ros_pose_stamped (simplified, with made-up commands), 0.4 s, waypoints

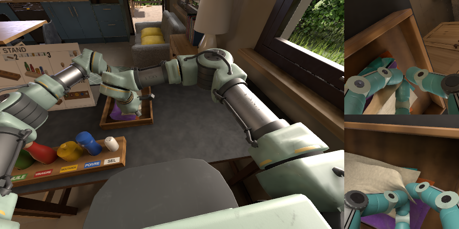R 540 89 47, 44 -2 -90, -79 46 -40, 0, tips 0 0 139, 10 7 148, -7 6 146. L 765 173 55, 56 -16 -81, 83 10 55, 5, tips 0 15 147, 8 -3 146, -8 -3 146. Base. Head -10 48. Camera 104 -12 477, 65 -12 -75, -17 -98 0
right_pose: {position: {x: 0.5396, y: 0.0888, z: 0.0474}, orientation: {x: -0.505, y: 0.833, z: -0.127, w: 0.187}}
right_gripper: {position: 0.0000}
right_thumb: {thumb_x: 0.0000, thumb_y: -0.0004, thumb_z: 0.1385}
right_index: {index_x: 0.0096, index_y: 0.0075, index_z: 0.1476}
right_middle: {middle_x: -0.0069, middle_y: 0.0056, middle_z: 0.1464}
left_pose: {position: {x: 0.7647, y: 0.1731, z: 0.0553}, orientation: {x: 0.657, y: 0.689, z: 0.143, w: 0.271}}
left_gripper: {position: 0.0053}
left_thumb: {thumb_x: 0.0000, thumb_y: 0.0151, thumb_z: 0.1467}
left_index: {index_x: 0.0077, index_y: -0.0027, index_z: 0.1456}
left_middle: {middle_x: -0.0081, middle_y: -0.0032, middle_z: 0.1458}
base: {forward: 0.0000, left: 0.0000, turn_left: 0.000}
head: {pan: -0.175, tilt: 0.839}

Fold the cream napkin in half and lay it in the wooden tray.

right_pose: {position: {x: 0.5402, y: 0.0872, z: 0.0451}, orientation: {x: -0.553, y: 0.806, z: -0.131, w: 0.166}}
right_thumb: {thumb_x: 0.0000, thumb_y: 0.0048, thumb_z: 0.1355}
right_index: {index_x: 0.0033, index_y: 0.0016, index_z: 0.1440}
right_middle: {middle_x: -0.0035, middle_y: 0.0020, middle_z: 0.1442}
left_pose: {position: {x: 0.7643, y: 0.1743, z: 0.0545}, orientation: {x: 0.657, y: 0.689, z: 0.144, w: 0.271}}
left_gripper: {position: 0.0000}
left_thumb: {thumb_x: 0.0000, thumb_y: 0.0144, thumb_z: 0.1469}
left_index: {index_x: 0.0034, index_y: -0.0025, index_z: 0.1441}
left_middle: {middle_x: -0.0050, middle_y: -0.0026, middle_z: 0.1448}
base: {forward: 0.0000, left: 0.0001, turn_left: 0.000}
head: {pan: -0.176, tilt: 0.839}
